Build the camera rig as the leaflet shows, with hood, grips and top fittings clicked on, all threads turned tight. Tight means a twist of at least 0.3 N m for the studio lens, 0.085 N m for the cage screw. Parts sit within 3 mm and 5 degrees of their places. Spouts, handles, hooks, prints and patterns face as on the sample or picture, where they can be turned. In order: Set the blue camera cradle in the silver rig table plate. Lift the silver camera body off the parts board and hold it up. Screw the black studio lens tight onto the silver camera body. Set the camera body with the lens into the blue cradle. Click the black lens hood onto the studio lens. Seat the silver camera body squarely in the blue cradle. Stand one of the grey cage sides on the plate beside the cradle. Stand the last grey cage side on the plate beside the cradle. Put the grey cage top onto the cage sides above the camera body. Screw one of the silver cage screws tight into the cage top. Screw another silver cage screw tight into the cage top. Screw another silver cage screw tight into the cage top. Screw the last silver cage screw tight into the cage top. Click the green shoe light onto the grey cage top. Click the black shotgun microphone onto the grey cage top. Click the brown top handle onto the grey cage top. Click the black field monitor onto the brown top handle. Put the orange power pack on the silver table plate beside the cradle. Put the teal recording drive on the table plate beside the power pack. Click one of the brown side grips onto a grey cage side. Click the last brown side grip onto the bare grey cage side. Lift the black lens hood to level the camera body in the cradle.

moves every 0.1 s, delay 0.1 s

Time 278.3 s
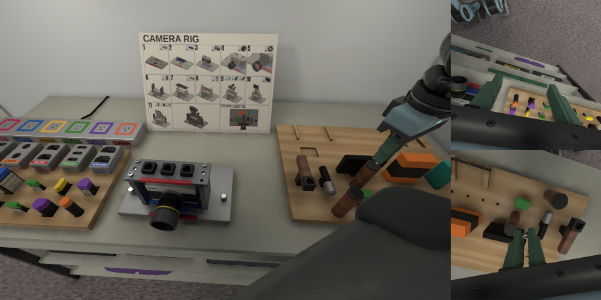C547 R580577318501600500412501453008e643541277 L414552254500600500400500497070e373516192 E473547

R437491498500484501500
R438492498500485501500
R437494497500485501500
R436495496499485501500e444493550
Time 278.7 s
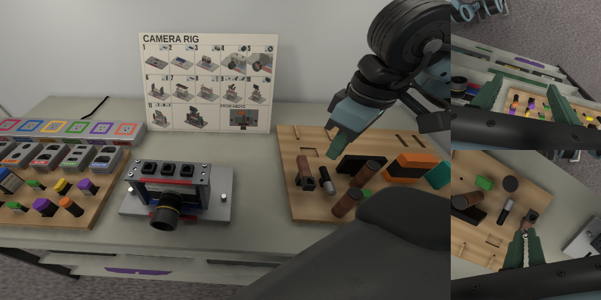C547 R557573317501600500424500435008e627538303 L414552254500600500400500497070e373517192 E473547

R436496496500485501500e440492543
R436498495500485501500e438493536
R436500494500485501500
R437501494500486501500
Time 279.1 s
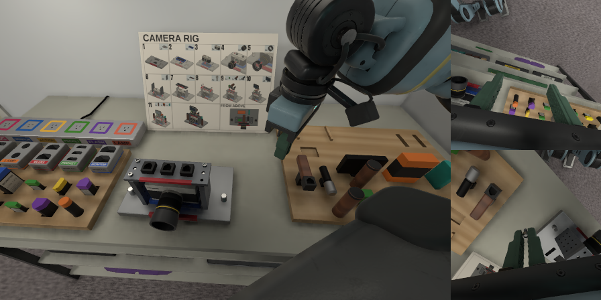C547 R526571315500600500442500419008e601535323 L414552254500600500400500497070e373516192 E473547

R440502494500487501500
R445502495500488501500
R453504496500489501500e453497505
R463507497500492501500
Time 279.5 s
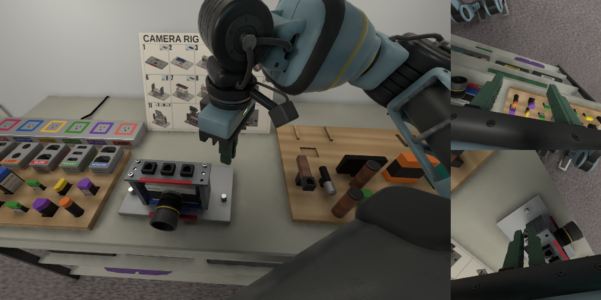C547 R501571313500600499459500409008e574535330 L414552254500600500400500497070e373517192 E473547

R478512498501495501500
R491515500
R498511501
hold
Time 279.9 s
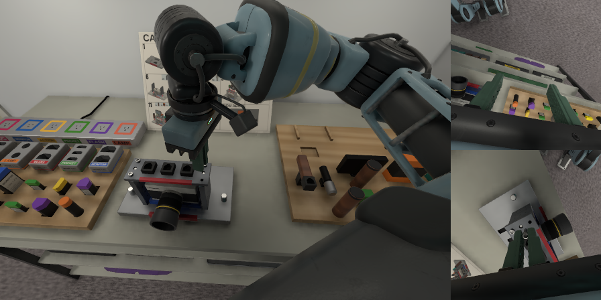C547 R490576311500600500467500406008e564536331 L414552254500600500400500497070e373516192 E473547

hold
hold
R501501495499500499500
R501502491499500497500
